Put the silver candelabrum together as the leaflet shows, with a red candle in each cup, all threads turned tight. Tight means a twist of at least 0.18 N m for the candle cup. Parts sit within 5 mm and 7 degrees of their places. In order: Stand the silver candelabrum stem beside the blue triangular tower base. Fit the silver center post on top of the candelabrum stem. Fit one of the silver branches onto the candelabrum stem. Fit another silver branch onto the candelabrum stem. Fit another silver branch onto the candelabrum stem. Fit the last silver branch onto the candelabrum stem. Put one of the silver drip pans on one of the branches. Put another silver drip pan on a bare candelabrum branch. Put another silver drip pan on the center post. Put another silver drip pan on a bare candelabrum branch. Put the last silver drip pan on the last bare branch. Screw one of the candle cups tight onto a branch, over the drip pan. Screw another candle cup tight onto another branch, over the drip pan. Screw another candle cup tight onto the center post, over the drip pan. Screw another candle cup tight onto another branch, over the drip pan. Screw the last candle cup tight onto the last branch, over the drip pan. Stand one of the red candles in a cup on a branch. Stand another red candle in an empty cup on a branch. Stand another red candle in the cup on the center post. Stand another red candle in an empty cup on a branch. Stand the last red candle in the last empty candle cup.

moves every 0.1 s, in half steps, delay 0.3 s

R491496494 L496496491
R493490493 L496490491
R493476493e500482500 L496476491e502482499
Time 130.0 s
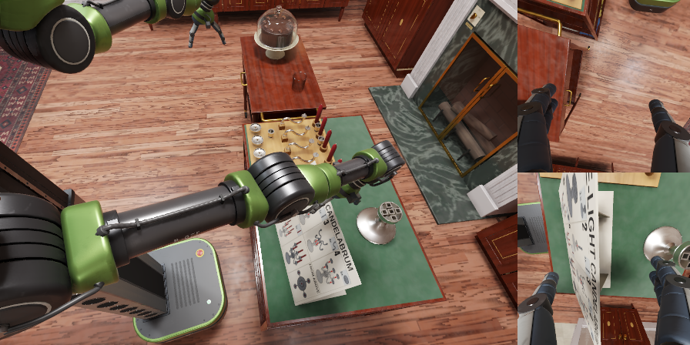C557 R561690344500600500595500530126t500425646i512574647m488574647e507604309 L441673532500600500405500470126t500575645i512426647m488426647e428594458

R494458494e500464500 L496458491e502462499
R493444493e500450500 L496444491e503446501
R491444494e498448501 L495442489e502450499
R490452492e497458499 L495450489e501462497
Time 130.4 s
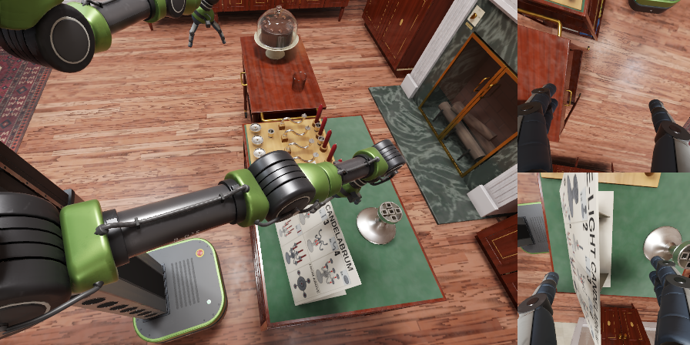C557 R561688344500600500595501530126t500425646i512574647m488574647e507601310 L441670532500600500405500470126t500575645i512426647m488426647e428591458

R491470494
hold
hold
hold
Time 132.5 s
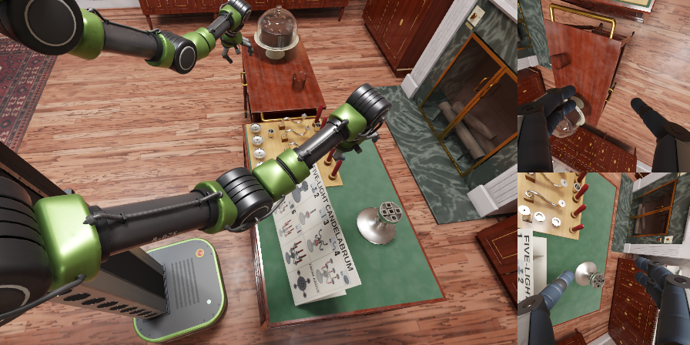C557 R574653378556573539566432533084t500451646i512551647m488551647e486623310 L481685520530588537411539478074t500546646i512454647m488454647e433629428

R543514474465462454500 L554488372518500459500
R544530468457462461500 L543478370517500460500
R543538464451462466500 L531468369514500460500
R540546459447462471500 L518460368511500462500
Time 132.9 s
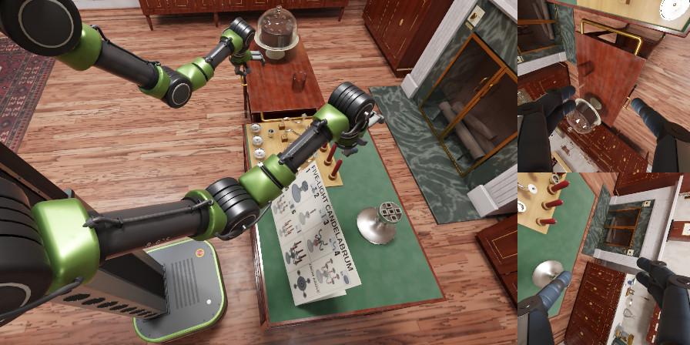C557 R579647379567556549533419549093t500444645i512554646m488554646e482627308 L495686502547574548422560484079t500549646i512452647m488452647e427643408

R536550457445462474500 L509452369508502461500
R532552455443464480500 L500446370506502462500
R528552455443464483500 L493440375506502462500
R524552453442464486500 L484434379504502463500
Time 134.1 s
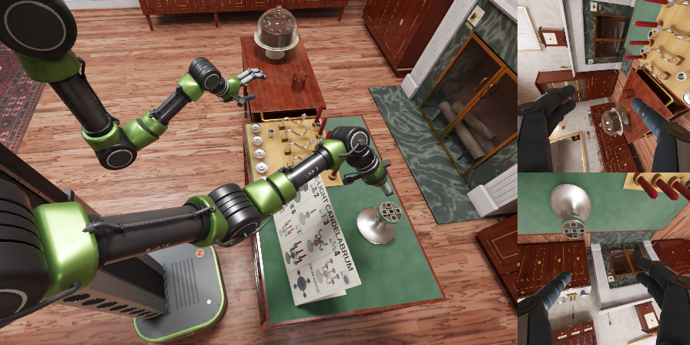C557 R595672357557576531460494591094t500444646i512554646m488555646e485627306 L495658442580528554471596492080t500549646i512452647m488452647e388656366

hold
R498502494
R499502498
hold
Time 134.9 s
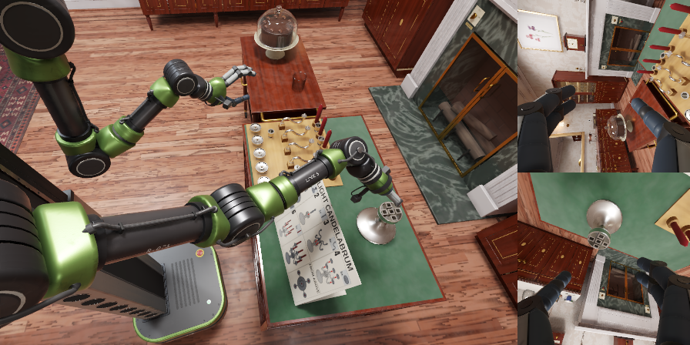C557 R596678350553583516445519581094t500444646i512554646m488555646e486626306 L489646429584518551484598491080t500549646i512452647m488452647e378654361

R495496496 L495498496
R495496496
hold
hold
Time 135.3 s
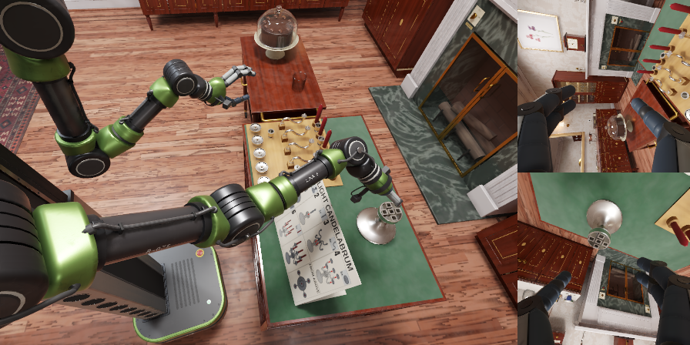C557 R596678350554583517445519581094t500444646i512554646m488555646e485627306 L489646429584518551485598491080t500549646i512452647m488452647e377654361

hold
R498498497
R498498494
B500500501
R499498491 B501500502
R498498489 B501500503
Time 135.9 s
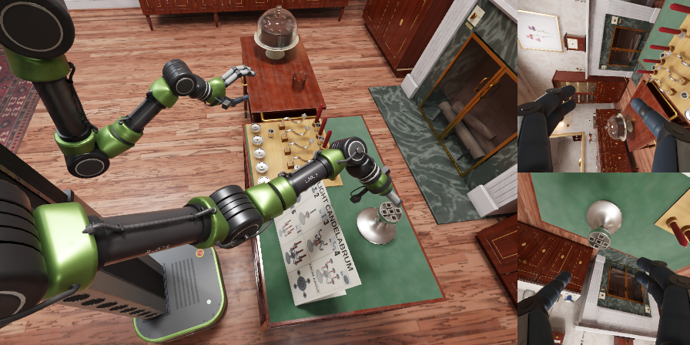C557 R596678349553583517445519581094t500444646i512554646m488555646e485627305 L489646429584518551484598491080t500549646i512452647m488452647e377654360

R497498485500502500500 B501500504
R498498482 B501500504
R498498479500504500500 B501500505
R498498475 B501500506
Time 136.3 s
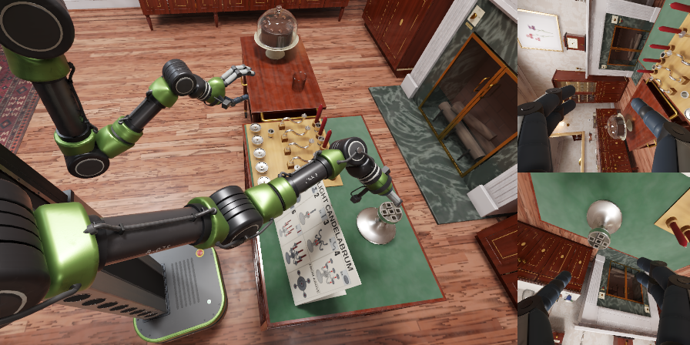C557 R596678350553583517445519581094t500444646i512554646m488555646e485628305 L488646429583518552485598491080t500549646i512452647m488452647e377654360

R497498473500504500500 B502500507
R497498471500504500500 B502500507
R499498469500504500500 B502500508
R498500465500504500500 B502499509
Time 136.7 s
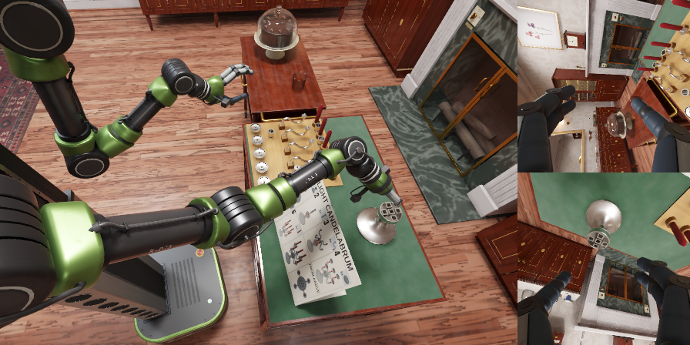C557 R596678350553583517445519581094t500444646i512554646m488555646e485629305 L487646431583518553485598491080t500549646i512452647m488452647e377654360

R497498463500504500500 B503499509
R498498458502506499500 B503500510
R497498456502506499500 B503500511
R497500456500506500500 B503500512
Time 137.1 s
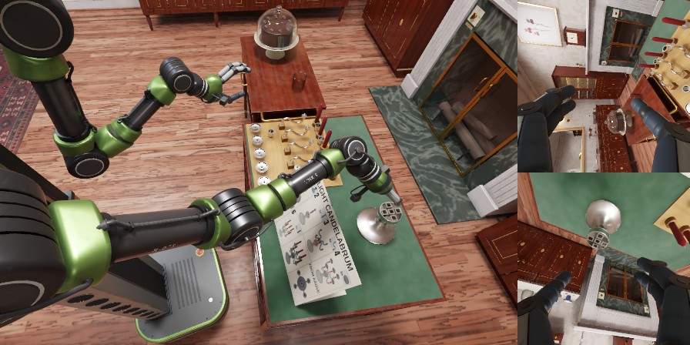C557 R596678351553583517444519581094t500444646i512554646m488555646e485632305 L485646434581518555485598490080t500549646i512452647m488452647e377654360

R496498455500506500500 B503500512
R497498449500508500500 B503500513
R497498445500508500500 B503500514
R498498443499508498500 B504500514
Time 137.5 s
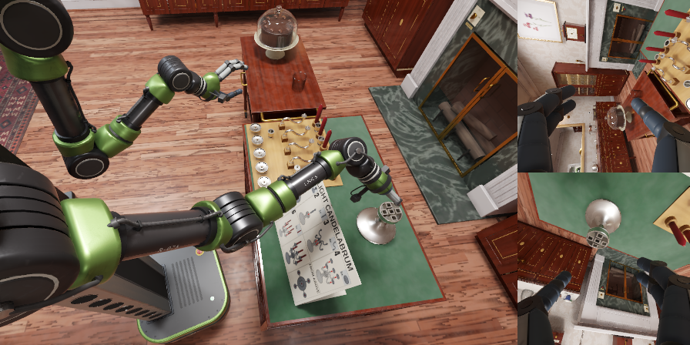C557 R596678351553583518444519581094t500444646i512554646m488555646e485634305 L482646437579518558485598490080t500549646i512452647m488452647e376654360

R497498442499508498500 B504499515
R498500439500508500500 B504499516
R497498437500508500500 B504500516
R497498435500508500500 B504500516
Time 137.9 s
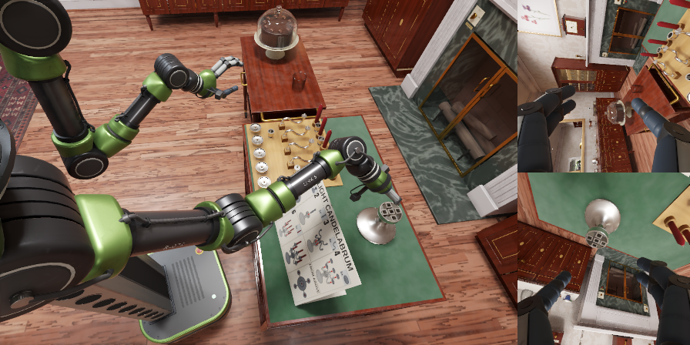C557 R596678351554583517444519581094t500444646i512554646m488555646e485638306 L478646441577518562486598489080t500549646i512452647m488452647e376654359

R496498433500510500500 B504500517
R495498431500510500500 B505500518
R498498429500510500500 B505500518
R497500427500510500500 B505499519
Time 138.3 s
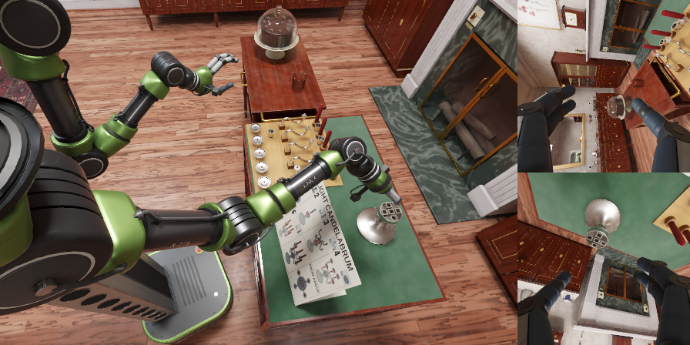C557 R596678351553583518444519581094t500444646i512554646m488555646e485641306 L473646445574518565486598488080t500549646i512452647m488452647e375654359

R498500425500510500500 B505499520
R496500421500510500500 B505500520
R497498420500512500500 B505500520
R496498418500512500500 B505500521
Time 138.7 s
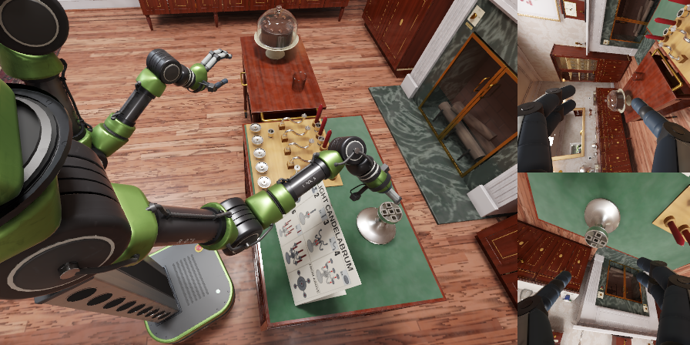C557 R596678352553583518444519581094t500444646i512554646m488555646e486644306 L468646450570518569487598488080t500549646i512452647m488452647e375654358

R496496418499512498500 B505500521
R497500416499512498500 B506500521
R498498415500512500500 B506499522
R497500413500512500500 B506499523
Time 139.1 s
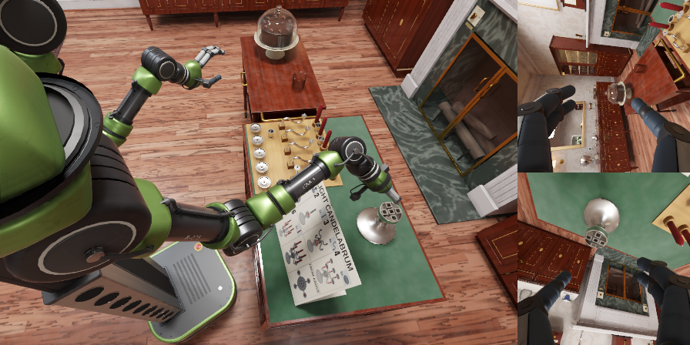C557 R595678352553583518444518581094t500444646i512554646m488555646e485647307 L461646455565518574488598487080t500549646i512452647m488452647e374654358

R497498413500512500500 B506500523
R495500410498512501500 B506500523
R495498410500512500500 B506499523
R495498410500512500500 B506499523
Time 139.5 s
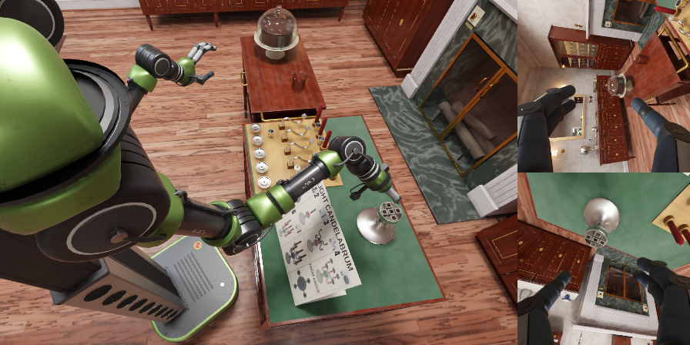C557 R596678352553583518444519581094t500444646i512554646m488555646e485649308 L454646460560518578489598486080t500549646i512452647m488452647e374654357

R497498406500514500500 B506500524
R497498406499514498500 B506500524
R496498407499514498500 B506500524
R497498406499514498500 B506500524
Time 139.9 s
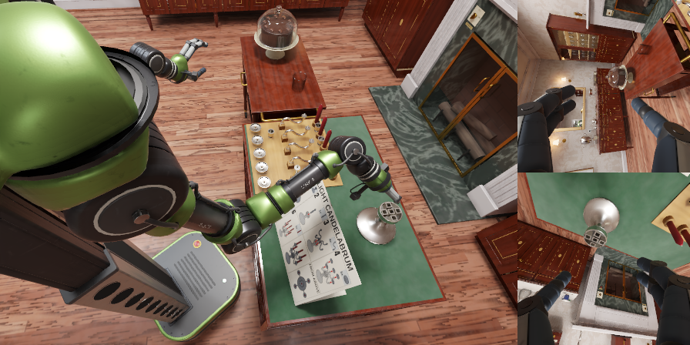C557 R595678352553583518443518580094t500444646i512554646m488555646e485651310 L446646465554518582490598485080t500549646i512452647m488452647e373654356

R496500404500514500500 B506500525
R496498404498514501500 B506499525
R495500402498512501500 B507499525
R497498401500512500500 B507500525
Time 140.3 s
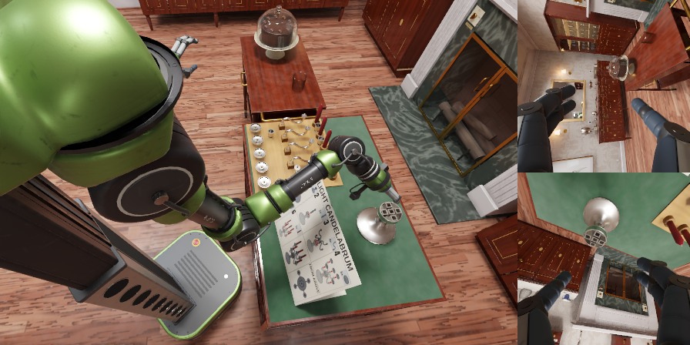C557 R595678353554583518444519581094t500444646i512554646m488555646e484653312 L437646469548518586491598485080t500549646i512452647m488452647e373654355

R497500401500514500500 B506500525
R496498404499514498500 B506499525
R495498402499514498500 B507499525
R497498401500514500500 B507500525
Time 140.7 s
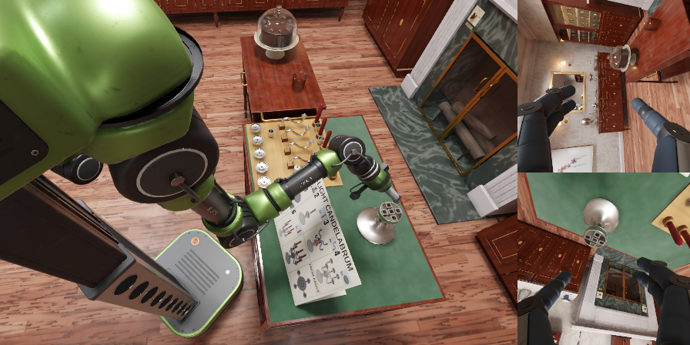C557 R595678353553583518443519580094t500444646i512554646m488555646e483655314 L427645473541518589492598484080t500549646i512452647m488452647e372654354

R497498401500514500500 B506500525
R498498403500514500500 B506500525
R495498402500514500500 B506500525
R495498402499514498500 B507500525
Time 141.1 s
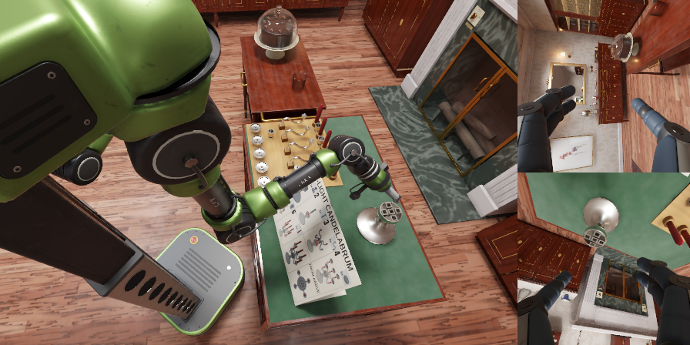C557 R595678353553583518443519580094t500444646i512554646m488555646e482655318 L418645475534518592493598483080t500549646i512452647m488452647e372654353

R495498402499514498500 B507499525
R496500404500514500500 B506499525
R499500405500514500500 B506500524
R498498403500514500500 L498498497 B506500524
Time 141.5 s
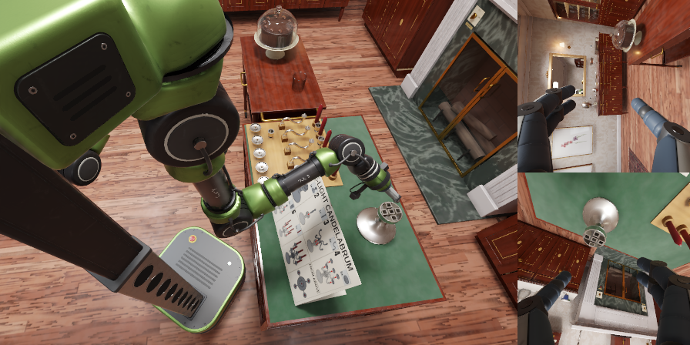C557 R595678353553583518443519580094t500444646i512554646m488555646e480656322 L408645478527518595495598483080t500549646i512452647m488452647e372654352

R496496404499514498500 B506499524
R496498407498512501500 B506499524
R497498408498512501500 B506500523
R497500408500512500500 B506500523
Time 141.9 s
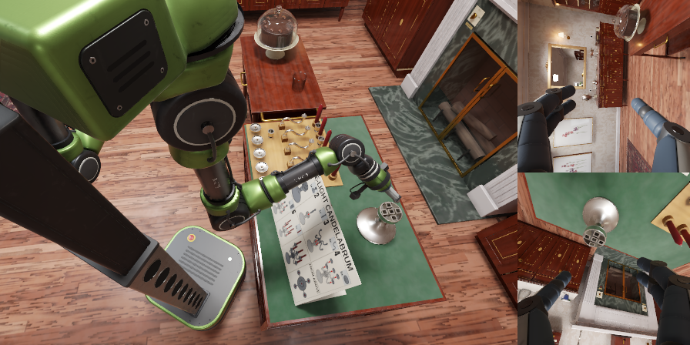C557 R595678353553583518443518580094t500444646i512554646m488555646e478656326 L398645479520518596496598483080t500549646i512452647m488452647e372654351

R496500411499514498500 B506500523
R496498411499514498500 B506500523
R497498413499512498500 B506500522
R497498413500512500500 B506499522
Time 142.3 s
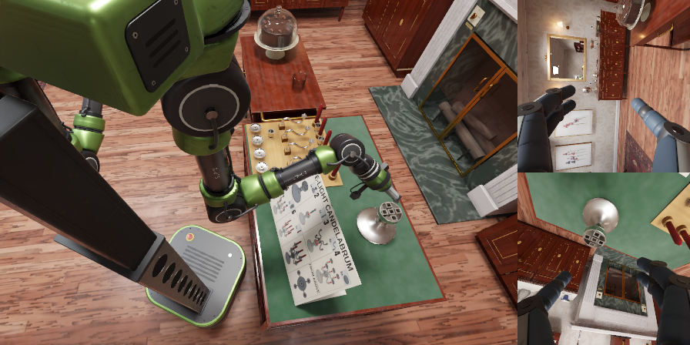C557 R595678353553583519443518580094t500444646i512554646m488555646e476656332 L389645479513518598497598482080t500549646i512452647m488452647e372654350

R498500415500512500500 B505499521
R499498416500512500500 B505500521
R498498417500512500500 B505500521
R496498421499512498500 B505499520
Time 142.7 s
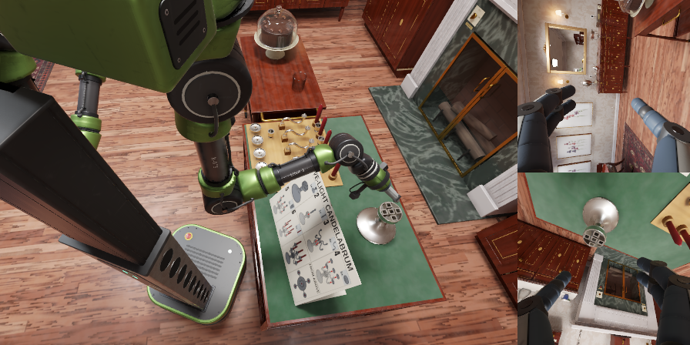C557 R595678353553583518443519580094t500444646i512554646m488555646e474656337 L380646479506518598498598482080t500549646i512452647m488452647e372654349

R497500423500510500500 B505499519
R497500423498510501500 B505500519
R499500426498510501500 B505500519
R497498427499510498500 B505500518
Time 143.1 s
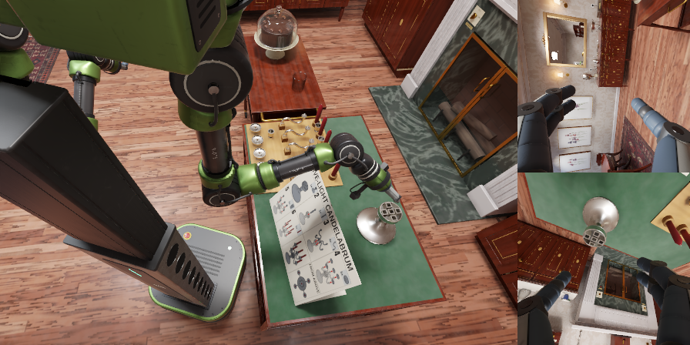C557 R595678353553583518443519580094t500444646i512554646m488555646e473656343 L372645479500518598500598482080t500549646i512452647m488452647e372654348

R497498430499510498500 B505500518
R498498432500510500500 B504500517
R497498435500510500500 B504499516
R498498436500510500500 B504499516
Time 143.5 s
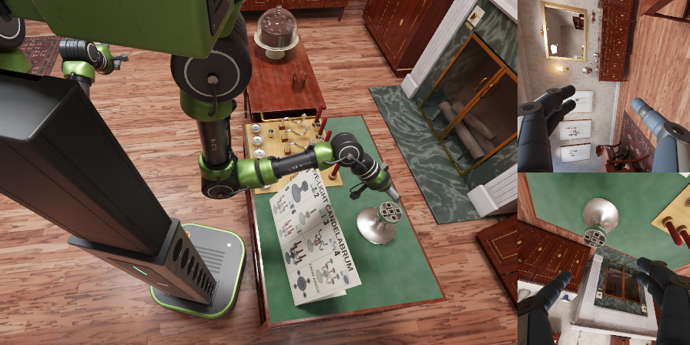C557 R595678353553583518443519580094t500444646i512554646m488555646e472656349 L364645478494518598501598482080t500549646i512452647m488452647e372654348

R499500438500510500500 B504500516
R500500442500508500500 B504500515
R498498443500508500500 B504500514
R498498446499508498500 B503500513
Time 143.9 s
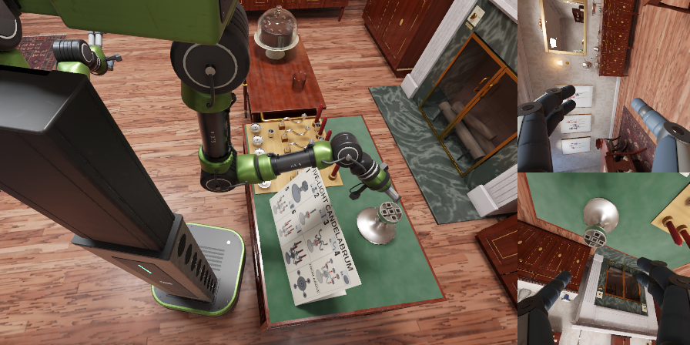C557 R595678353553583518443519580094t500444646i512554646m488555646e472656354 L358645476489518598501598482080t500549646i512452647m488452647e372654347

R497498449 B503500512
R498500451500506500500 B503500512
R499500452498506501500 B503500511
R500500457500506500500 B503499511
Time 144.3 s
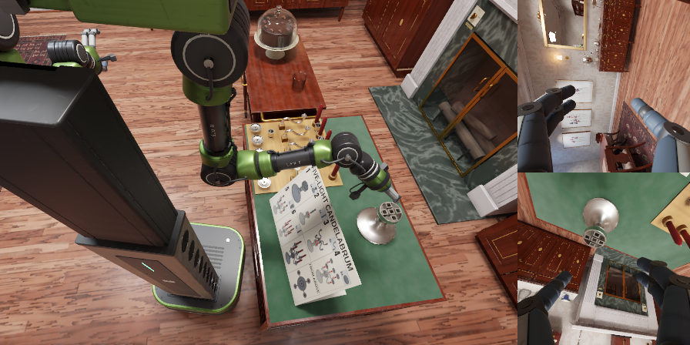C557 R595678353553583518444519580094t500444646i512554646m488555646e472656358 L352646475485518597502598482080t500549646i512452647m488452647e372654346

R499498460500506500500 B503499510
R499500462500506500500 B502500509
R498500465500506500500 B502500508
R498498468 B502500508
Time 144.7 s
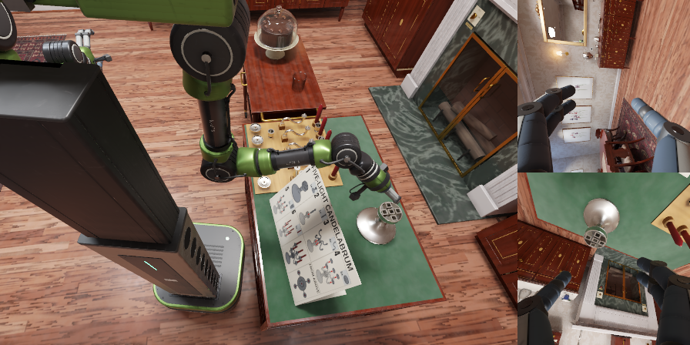C557 R595678352553583518443519580094t500444646i512554646m488555646e472656361 L348645474482518597503598482080t500549646i512452647m488452647e372654346

R497498471500504500500 B502500507
R499498474 B501500506
R499500477500504500500 B501500505
R500500478 B501500505
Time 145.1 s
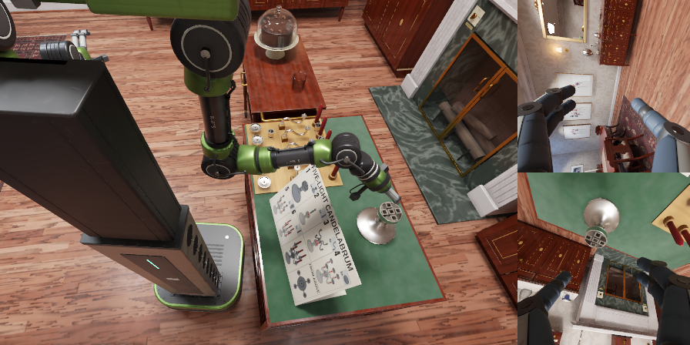C557 R595678352553583518444519580094t500444646i512554646m488555646e472656364 L345645473479518596503598482080t500549646i512452647m488452647e372654346

R499500481 B501500504
R499498484 B501500503
R498498489500502500500 B501500502
R497498492 B501500502
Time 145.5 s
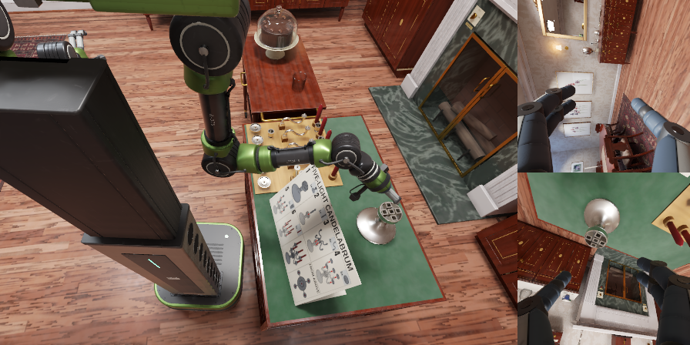C557 R595678352553583518444519581094t500444646i512554646m488555646e472656365 L343645472478518596504598482080t500549646i512452647m488452647e372654345

R498500494
R499500496
hold
hold
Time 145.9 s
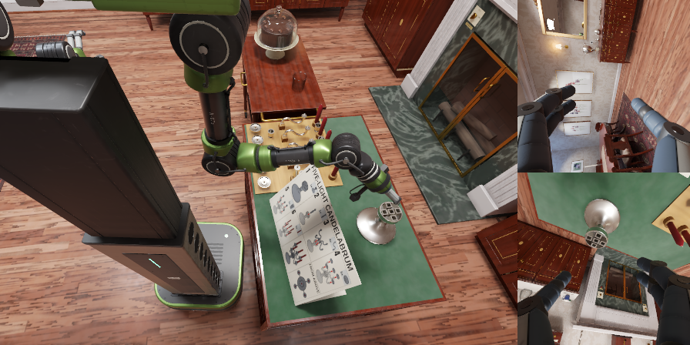C557 R595678352553583518444519581094t500444646i512554646m488555646e472656366 L342645472477518596504598482080t500549646i512452647m488452647e372654345

hold
hold
R517512501497498509500
R536528503493494519500
R560546503489490531500
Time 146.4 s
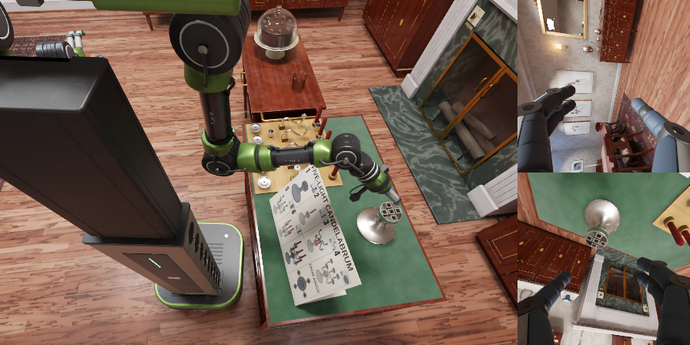C557 R595678351553583518444519581094t500444646i512554646m488555646e473656366 L342645472477518596504598482080t500549646i512452647m488452647e372654345

R580562504486486540500
R594574504482484548500
R601582507478482550500
R598582509476480550500
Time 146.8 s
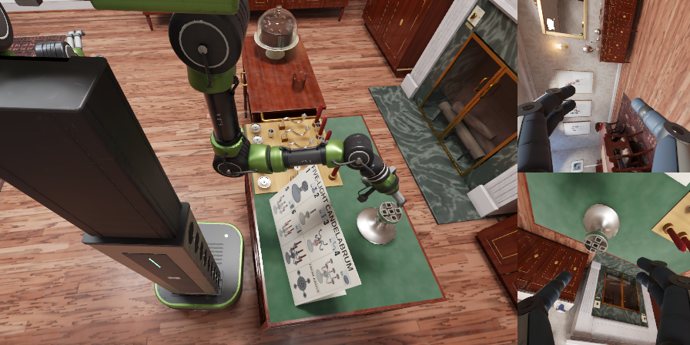C557 R603685352540590516438514577094t500444646i512554646m488555646e486656364 L342645472477518596504598482080t500549646i512452647m488452647e372654345

R588580509478482546500
R567576506481484537500
R543572503487490523500
R520562501492494513500
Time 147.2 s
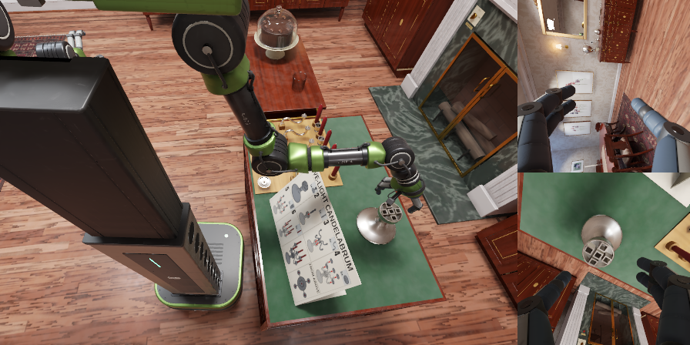C557 R619699353511599506427504569094t500444646i512554646m488555646e514649364 L342645472477518596504598482080t500549646i512452647m488452647e372654345

R507550500
R502532499
hold
hold
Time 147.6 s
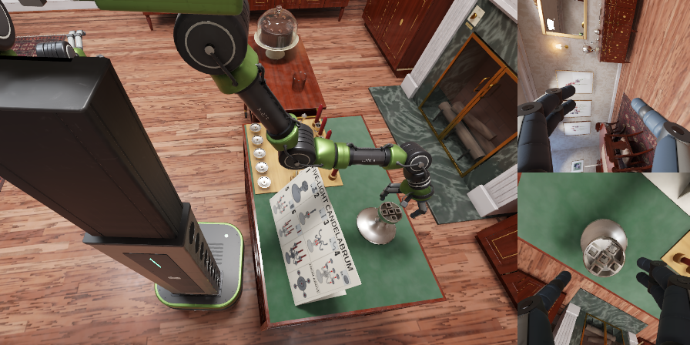C557 R624710353499600500424499565094t500444646i512554646m488555646e526643365 L342645472477518596504598482080t500549646i512452647m488452647e372654345

hold
hold
hold
hold
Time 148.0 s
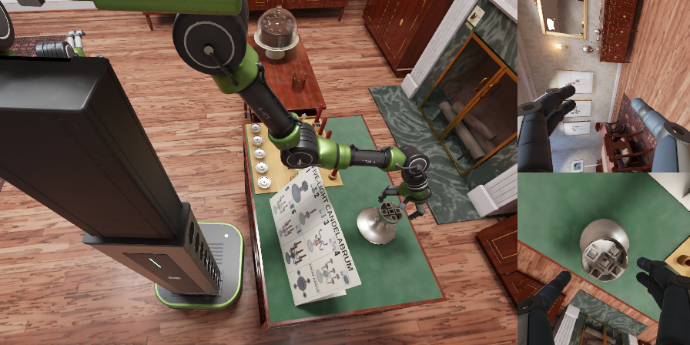C557 R625713353500600500424500565094t500444646i512554646m488555646e526643365 L342645472477518596504598482080t500549646i512452647m488452647e372654345

R496498501
R494498502
hold
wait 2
R495512496
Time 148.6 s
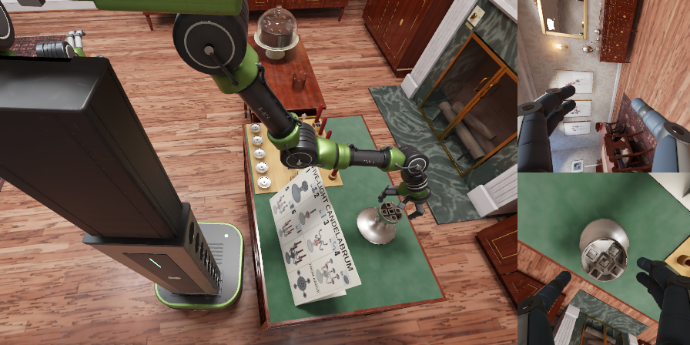C557 R624713354500600500424500565094t500444646i512554646m488555646e526643365 L342645472477518596504598482080t500549646i512452647m488452647e372654345

R494528494
R493548493
R497560495501498497500
R496566498
R497564499
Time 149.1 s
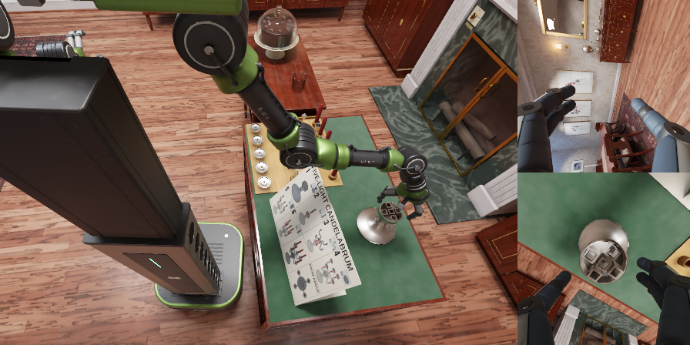C557 R624715353500600500424500565094t500444646i512554646m488555646e526643365 L342645472477518596504598482080t500549646i512452647m488452647e372654345

R499552498500500500500
R499540498
R497528499
R497518499
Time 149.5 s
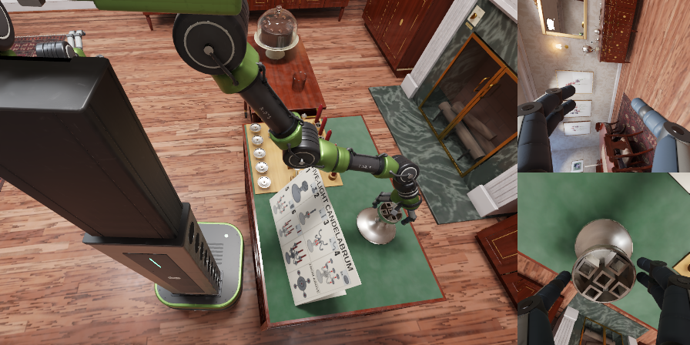C557 R624726353500600500424500565094t500444646i512554646m488555646e529641365 L342645472477518596504598482080t500549646i512452647m488452647e372654345

hold
hold
hold
Rt500504500i500495500m500495500
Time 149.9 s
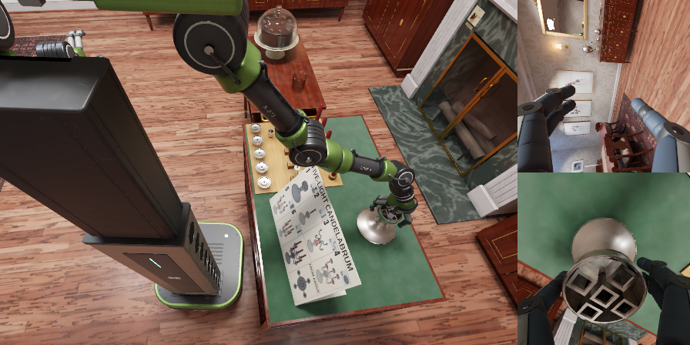C557 R624731353500600500424500565094t500444646i512554646m488555646e532639365 L342645472477518596504598482080t500549646i512452647m488452647e372654345

Rt500505500
Rt500505500i500495500m500495500
Rt500505500i500495500m500495500
Rt500505500i500495500m500495500
Rt500505500i500495500m500495500
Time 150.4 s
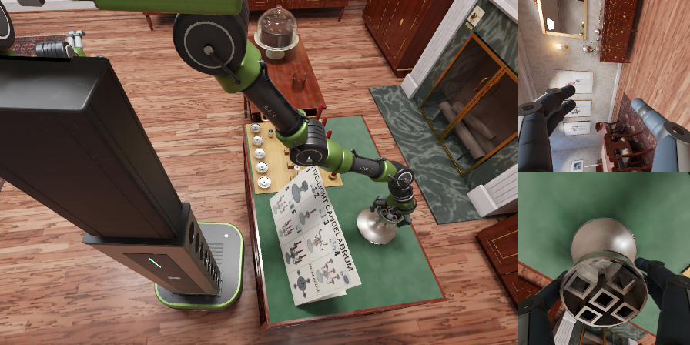C557 R624732353500600500424500565084t500449645i512549646m488550646e532639365 L342645472477518596504598482080t500549646i512452647m488452647e372654345

Rt500505500i500495500m500495500
Rt500505500i500495500m500495500
Rt500505500i500495500m500495500
Rt500505500i500495500m500495500
Rt500499500i500495500m500495500
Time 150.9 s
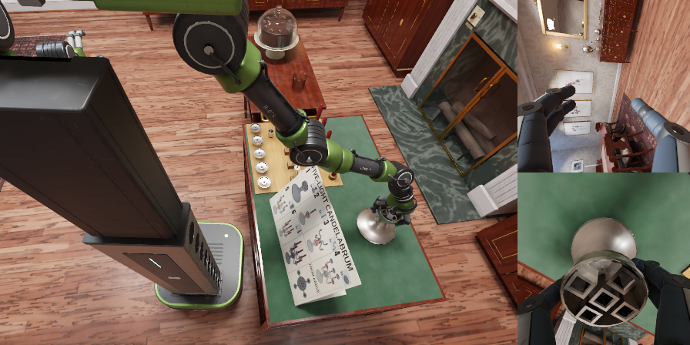C557 R624732353500600500424500565070t500456645i512543646m488543646e532639365 L342645472477518596504598482080t500549646i512452647m488452647e372654345

Rt500499500i500495500m500495500
Ri500495500m500495500
Ri500495500m500495500
Ri500495500m500495500
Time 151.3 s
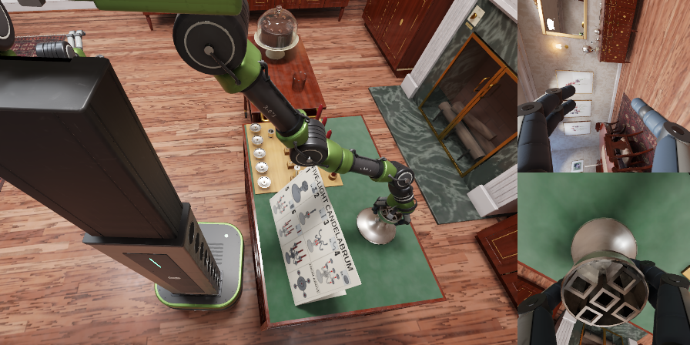C557 R624732353500600500424500565062t500457645i512536646m488536646e532639365 L342645472477518596504598482080t500549646i512452647m488452647e372654345

Ri500495500m500495500
Ri500495500m500495500
Ri500495500m500500501
Rt500506499i500497499m500497499
Rt500518497i500490497m500488497
Rt500528494i500482495m500480494
Rt500528494i500481495m500480495
hold
